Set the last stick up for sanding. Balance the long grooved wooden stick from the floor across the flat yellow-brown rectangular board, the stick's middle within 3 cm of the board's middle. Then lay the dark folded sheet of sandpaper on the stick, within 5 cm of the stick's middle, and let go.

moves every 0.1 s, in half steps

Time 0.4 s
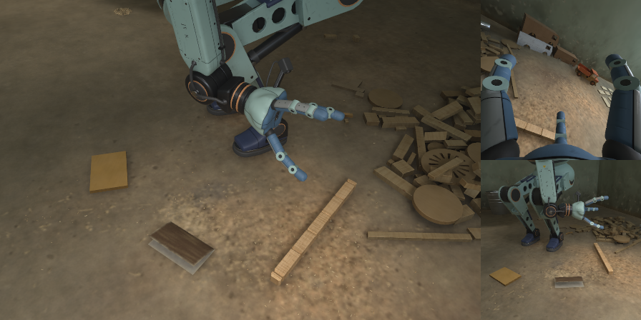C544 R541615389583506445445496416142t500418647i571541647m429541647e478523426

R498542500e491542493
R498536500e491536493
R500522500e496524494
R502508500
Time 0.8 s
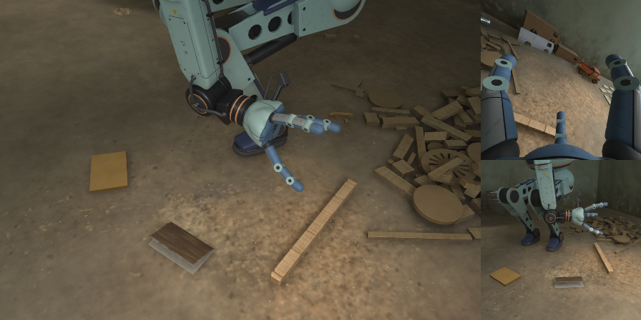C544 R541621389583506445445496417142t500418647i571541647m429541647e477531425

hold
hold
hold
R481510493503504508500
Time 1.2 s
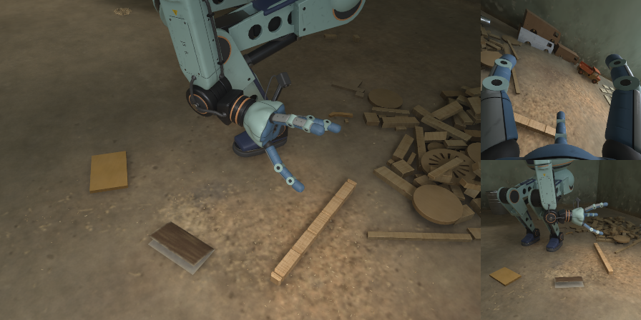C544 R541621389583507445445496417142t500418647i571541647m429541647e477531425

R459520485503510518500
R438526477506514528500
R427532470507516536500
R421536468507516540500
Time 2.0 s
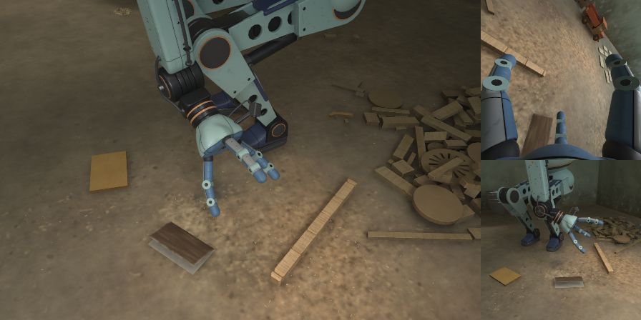C544 R508637375554550432438469428142t500418647i571541647m429541647e466520422

R419538466508510548500
R421536466508508548500
R423536466508506550500
R425536466510506549500
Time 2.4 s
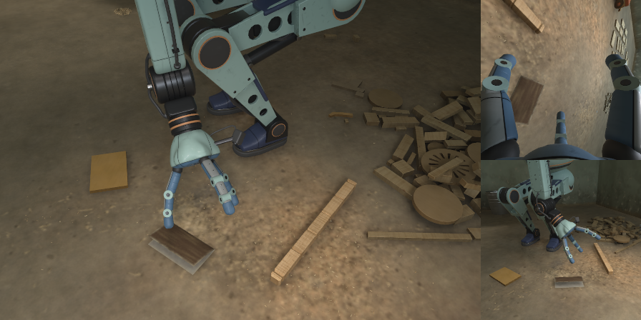C544 R490646368529569433449452429142t500418647i571541647m429541647e466516419

R427536468512506547500
R433534469512506545500
R437532471511506541500
R450526478511504533500
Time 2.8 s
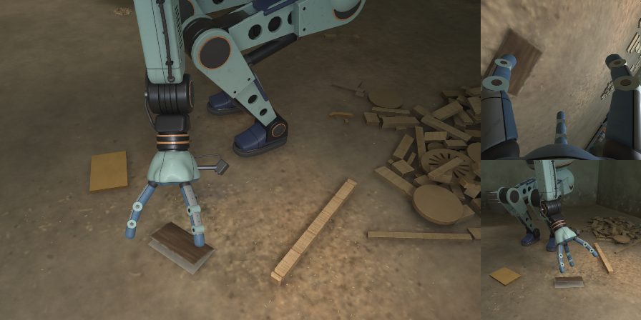C544 R475653362503579439463444426142t500418647i571541647m429541647e471518416

R462518483508504525500
R481510489
R496504496500502506500
R500500498500500502500
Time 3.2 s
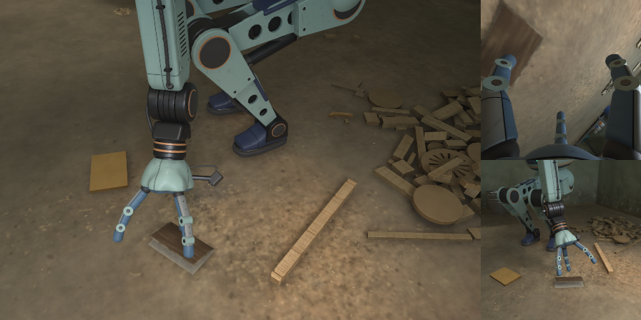C544 R471655360495580441467443425142t500418647i571541647m429541647e474520416

hold
hold
R498516502502500502500
R496532502506500502500
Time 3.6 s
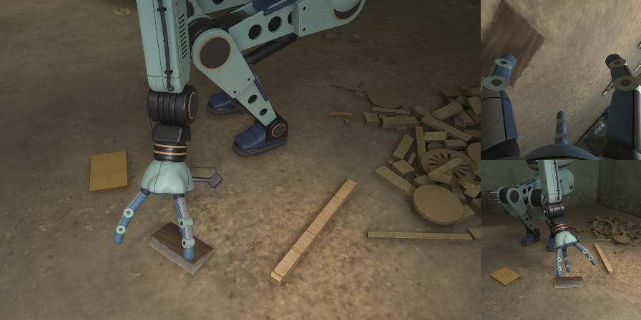C544 R471657360495581442468444424142t500418647i571541647m429541647e475521417

R494542502508502503500
R494546502506502505500
R496542502504502504500
R496530504502502504500
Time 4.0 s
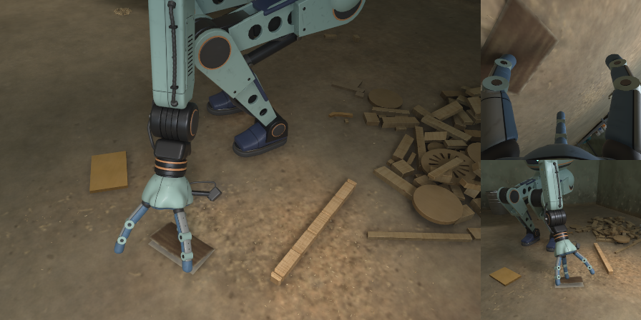C544 R470666361492584446468446422142t500418647i571541647m429541647e481531422

R495514516502500502500
R494504531
R491500541502500500500
R492500551
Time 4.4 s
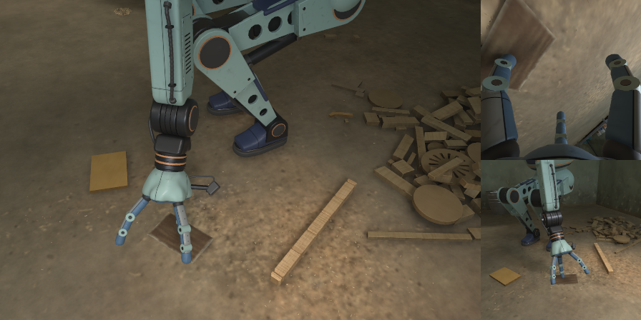C544 R469667368492584447469447421142t500418647i571541647m429541647e479531424

R488500553
R490500555
R490500555
R490500555
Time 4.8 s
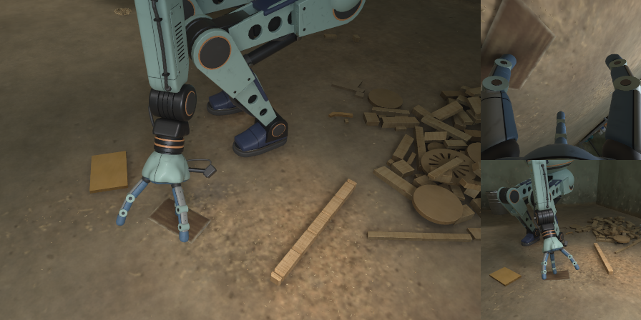C544 R466667380492584447468447421142t500418647i571541647m429541647e472529426

R492500547498500500500
R493498539
R496484522
R499466508
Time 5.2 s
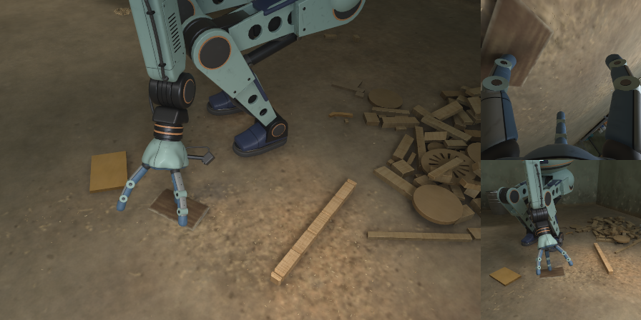C544 R465665387491584446468446422142t500418647i571541647m429541647e467527428

R500450500
R500446498
R500464500
hold
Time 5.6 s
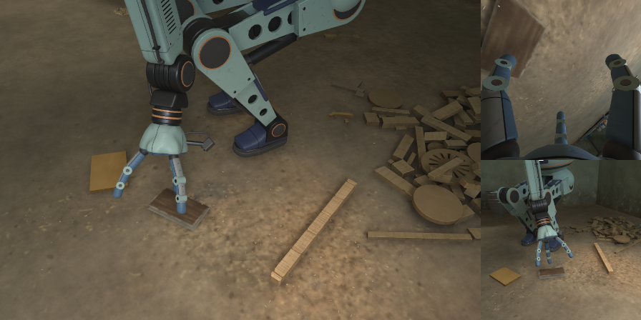C544 R465656387491584446468446422142t500418647i571541647m429541647e462517423

hold
hold
hold
hold
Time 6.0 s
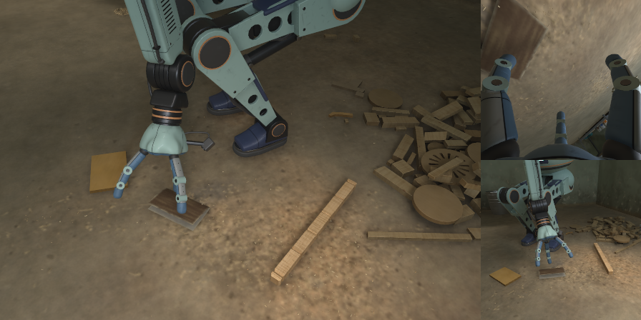C544 R465656387492584446468446422142t500418647i571541647m429541647e462517423

hold
hold
hold
hold
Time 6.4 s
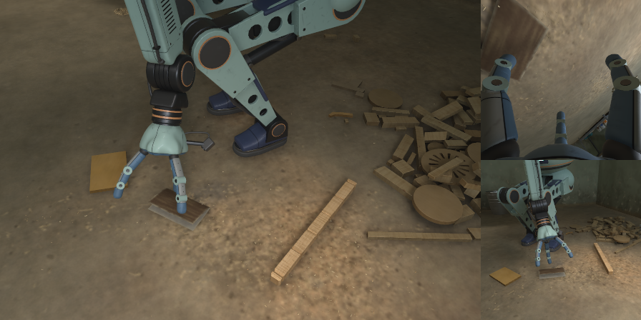C544 R465656387492584446468446422142t500418647i571541647m429541647e462517423

hold
hold
hold
hold
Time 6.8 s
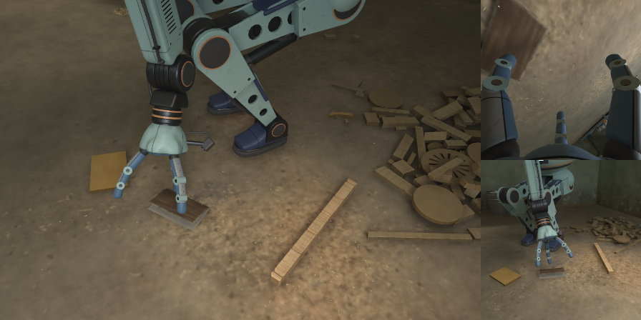C544 R465656387492584446468446422142t500418647i571541647m429541647e462517423

hold
hold
hold
hold
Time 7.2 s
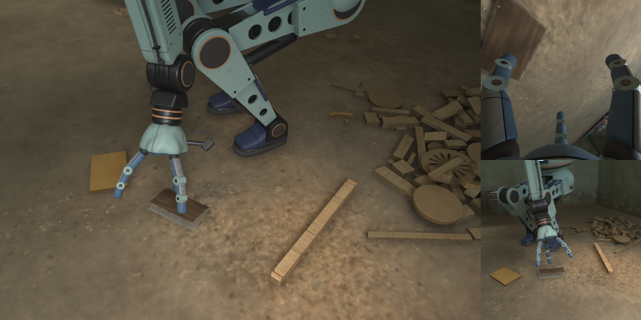C544 R465656387492584446468446422142t500418647i571541647m429541647e462517423

hold
hold
R522500494502496500500
R547498488504492498500
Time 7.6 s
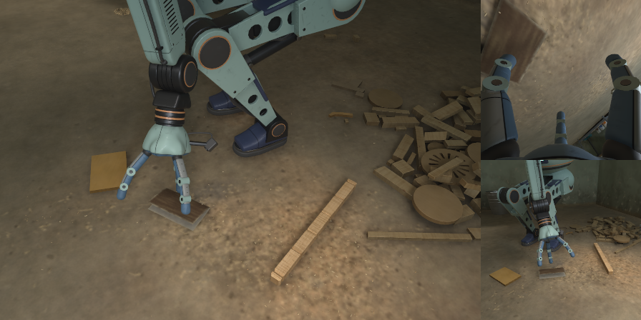C544 R468656386493584447470447421142t500418647i571541647m429541647e463517422

R569498482504486496500
R583498479506482496500
R593498478506480496500
R596496476504478496500
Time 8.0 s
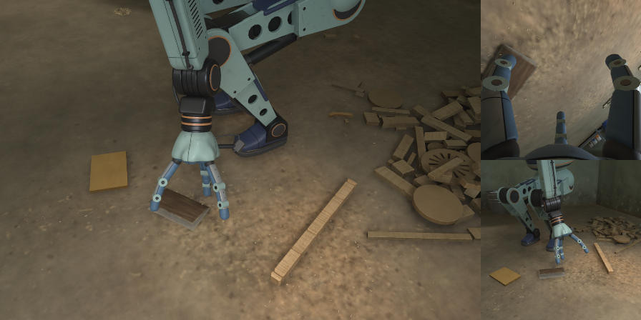C544 R487656382502586449479451415142t500418647i571541647m429541647e471516415

R597498478504478496500
R597498478504478496500
R597498478502478498500
R599498478500476498500
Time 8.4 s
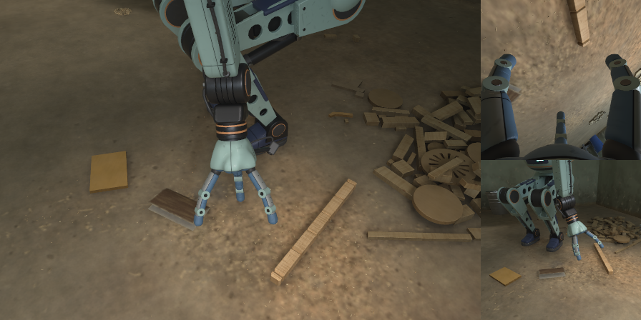C544 R508655377512587452493453412142t500418647i571541647m429541647e484515408

R597498478500476498500
R596496476500476498500
R594496476498478500500
R595498478496478500500
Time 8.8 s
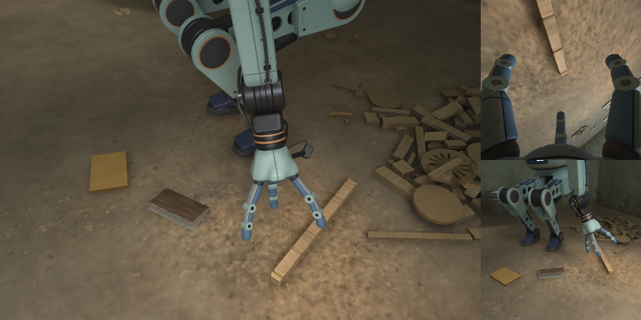C544 R529655372520587454508452412142t500418647i571541647m429541647e499515404

R597498478496478500500
R597498478494478500500
R590498477494480500500
R585498481494480500500
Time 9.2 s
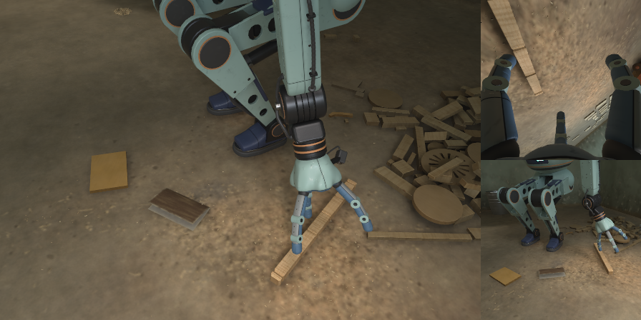C544 R550654368526585455522449417142t500418647i571541647m429541647e514516403

R567498485494484500500
R549498490494490498500
R528498494
hold
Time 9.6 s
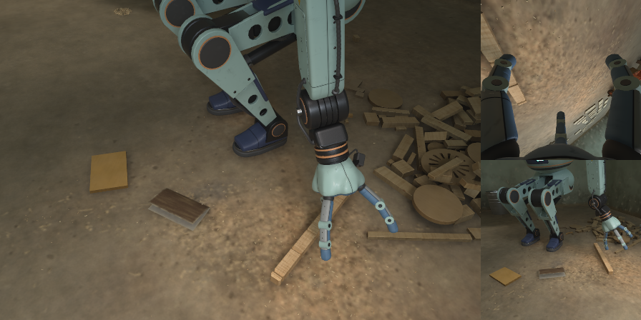C544 R559654366529584454527447420142t500418647i571541647m429541647e522517404

R500500500500498500500
hold
R500500498500500500500
R500502500
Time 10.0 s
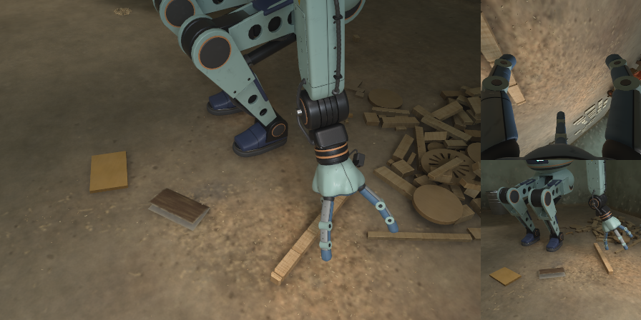C544 R559654365530584454527447420142t500418647i571541647m429541647e522517404

R502512502
R504522502
R504530502
R502532500
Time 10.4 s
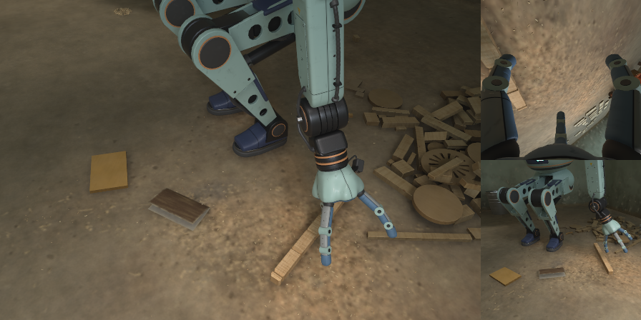C544 R560659366530584454527447420142t500418647i571541647m429541647e523521407

R500528500
R498520500
R496512502
R494506500
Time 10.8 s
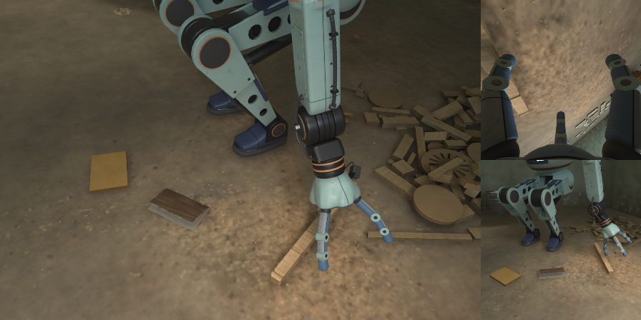C544 R559663366530584454527447420142t500418647i571541647m429541647e523526411

R490504501
R488504501
R482504503
R478506504
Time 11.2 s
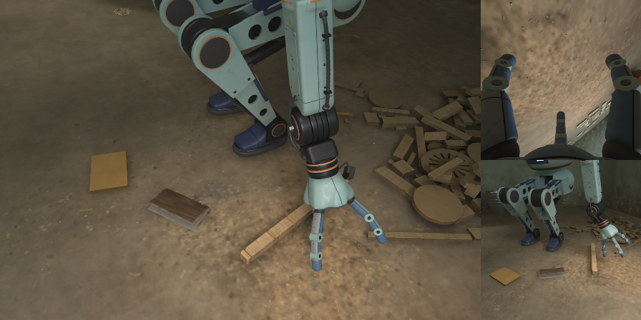C544 R556664366530584454527447420142t500418647i571541647m429541647e521527411

R472506502
R466508503
R460508505
R456508506
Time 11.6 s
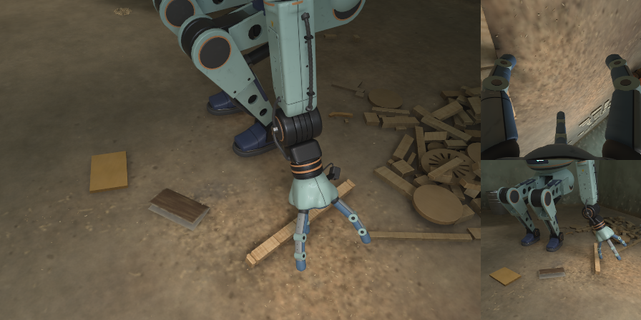C544 R548665367530584454527447420142t500418647i571541647m429541647e516529412

R450508506
R444508507
R440504507
R438502507
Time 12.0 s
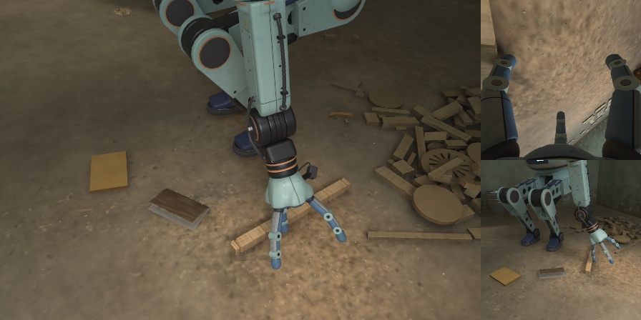C544 R536667369530584454527446420142t500418647i571541647m429541647e507529413

R438500507
R440500507
R446500506
R452500506
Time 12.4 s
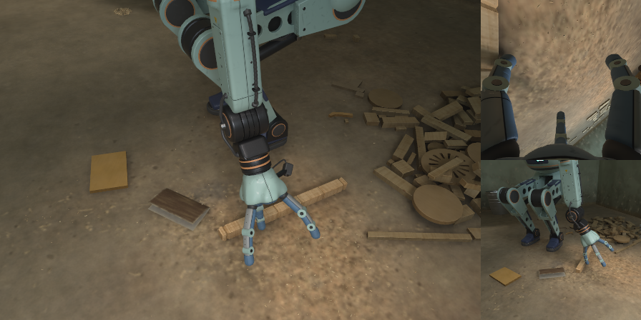C544 R524667370530584454527446420142t500418647i571541647m429541647e497529414

R462500503
R470500502
R478500502
R486496501t500505500i495497500m505497500
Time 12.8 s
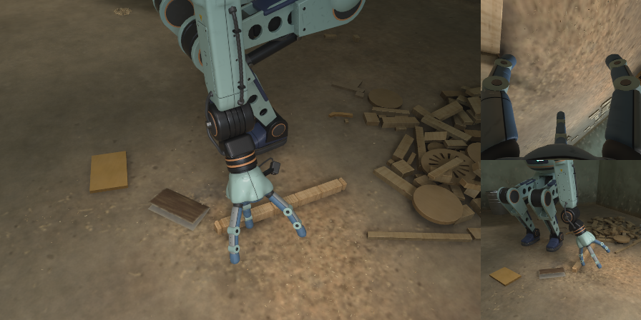C544 R518667371530584454527447420142t500419647i571541647m429541647e492529416

R496480502t500512500i490494500m510494500
R502464504500498502500t500511500i490494500m510494500
R503466516503494508500t500509499i491495499m509495499
R502478530505488516500t500506500i491495500m509495500
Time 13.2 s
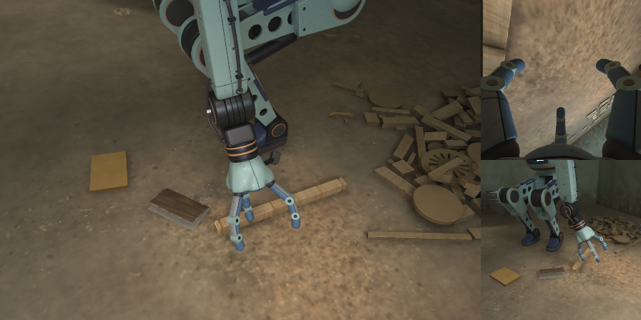C544 R518660373528585456532449420118t500432647i557533647m442533647e490522411

R501490538506484520500t500505500i490495500m510495500
R501500542508482521500t500506500i490494500m510494500
R499508542508480521500t500507500i490494500m510494500
R499510542510480521500t500508500i490494500m510494500
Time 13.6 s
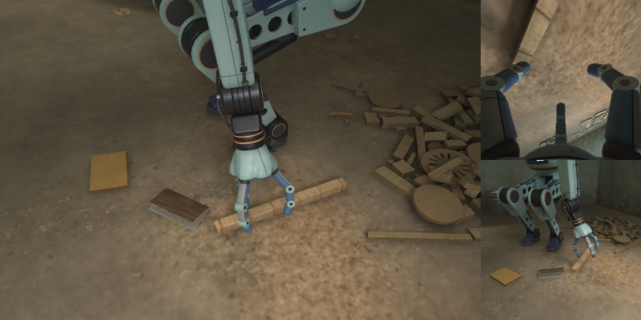C544 R518661382519591463550459424094t500440647i545526647m454526647e491518408

R500512544510480521500t500508500i490494500m510494500
R497512542512480519500t500508500i490494500m510494500
R497510538511480517500t500508500i496497500m504498500
R499510534511480515500t500508500i496498500m504498500
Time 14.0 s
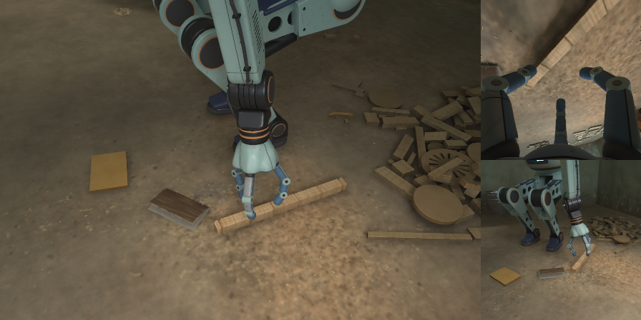C544 R517663391511596473566473430073t500451647i536521647m464521647e493518407

R500508530509484511500t500511500
R500506522507488507500t500506499i490494498m510494498
R499504512504494506500t500504500i499499500m501499500
Rt500508499i492495498m508495498
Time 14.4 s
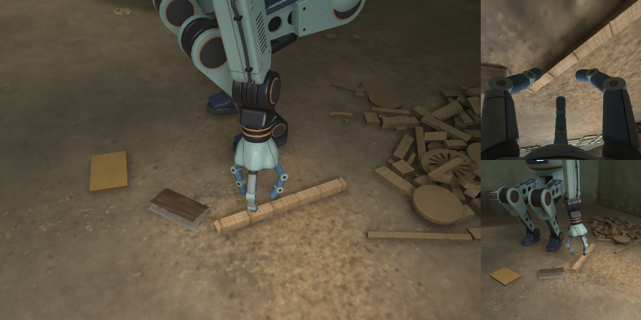C544 R517665395507597478572480434059t500459646i531518646m469518646e495518407

R500500500500500500500t500502500i503502500m497502500
hold
Ri505503501m495503501
hold
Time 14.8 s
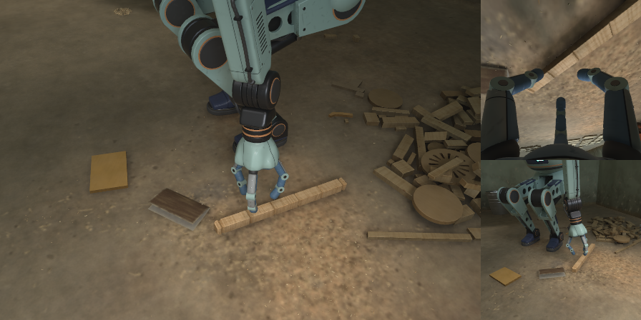C544 R517665395507597478572479434061t500461646i533519646m467519646e495518407

hold
hold
hold
hold
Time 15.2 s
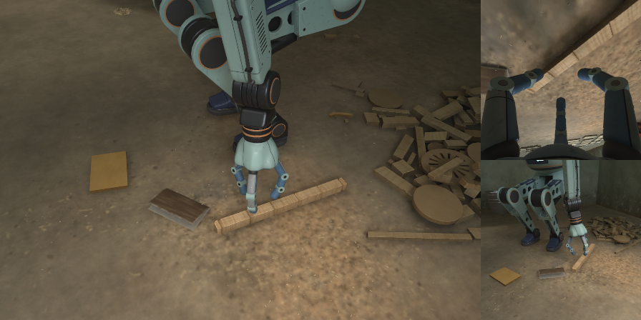C544 R517665395507597478572479434062t500461646i534519646m466519646e495518407

hold
hold
hold
hold
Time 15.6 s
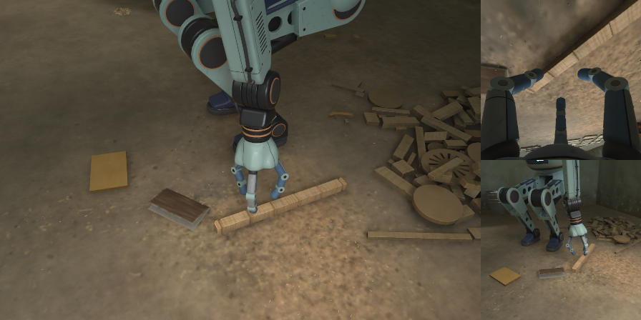C544 R517665395507597478572479434062t500461646i534519646m466519646e495518407

hold
hold
hold
hold
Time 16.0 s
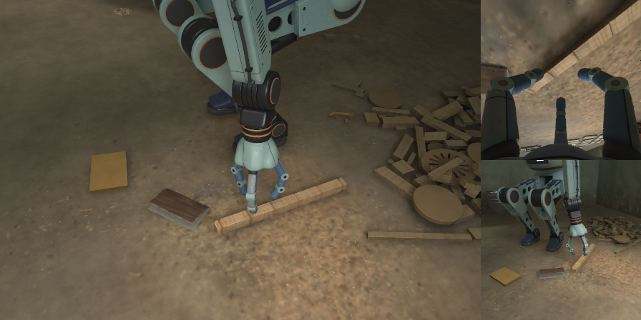C544 R517665395507597478572479434062t500461646i534519646m466519646e495518407

hold
hold
hold
hold
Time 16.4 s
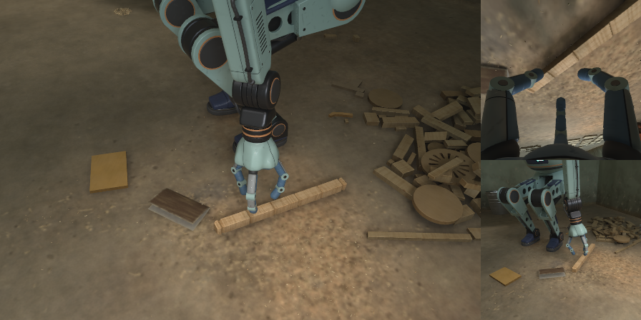C544 R517665395507597478572479434062t500461646i534519646m466519646e495518407

hold
hold
hold
hold
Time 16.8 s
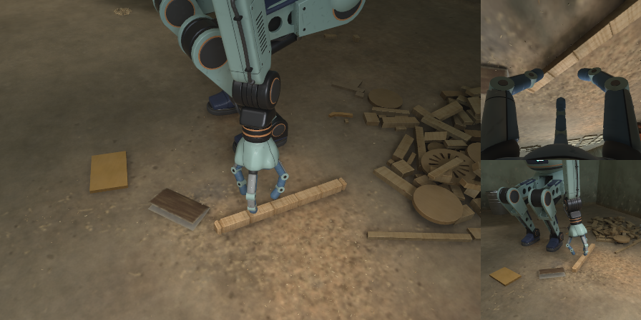C544 R517665395507597478572479434062t500461646i534519646m466519646e495518407

hold
hold
hold
hold
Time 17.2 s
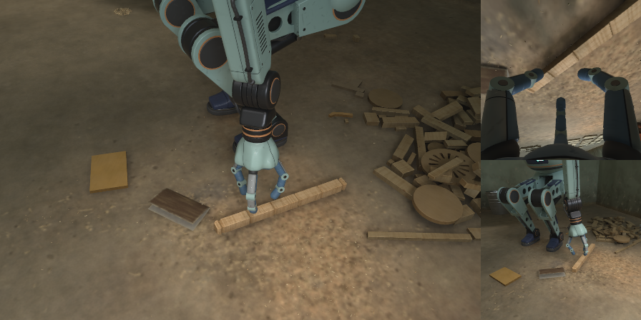C544 R517665395507597478572479434062t500461646i534519646m466519646e495518407

hold
hold
hold
hold
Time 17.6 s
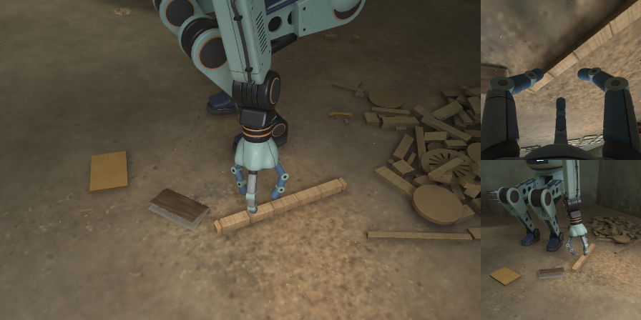C544 R517665395507597478572479434062t500461646i534519646m466519646e495518407

hold
hold
hold
hold
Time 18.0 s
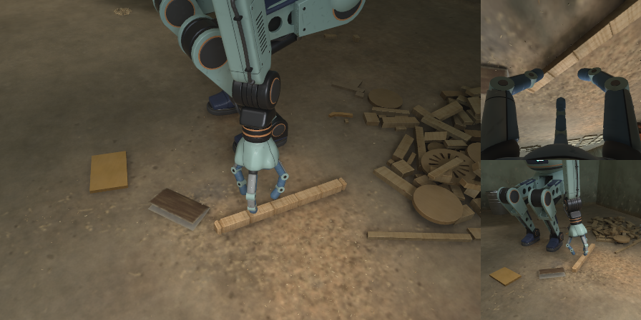C544 R517665395507597478572479434062t500461646i534519646m466519646e495518407

hold
hold
hold
hold
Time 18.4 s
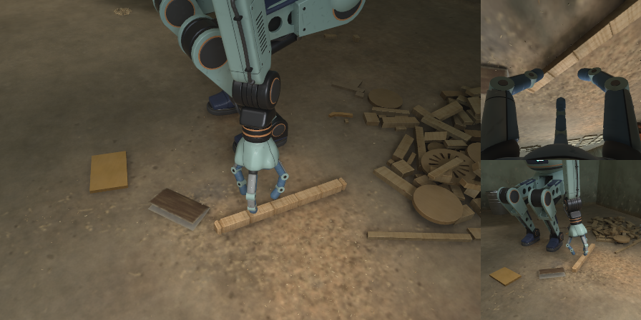C544 R517665395507597478572479434062t500461646i534519646m466519646e495518407

hold
hold
hold
hold
